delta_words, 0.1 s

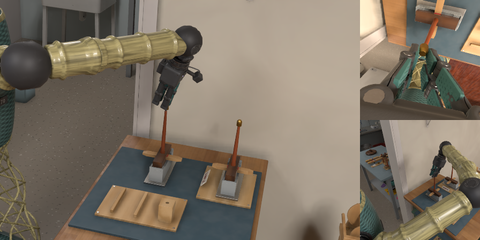R 4 688 1557, -24 93 27, -36 17 -92, 15. Camera 959, 4 43 90, 100 -8 0

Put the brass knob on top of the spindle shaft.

R down 5 close 15
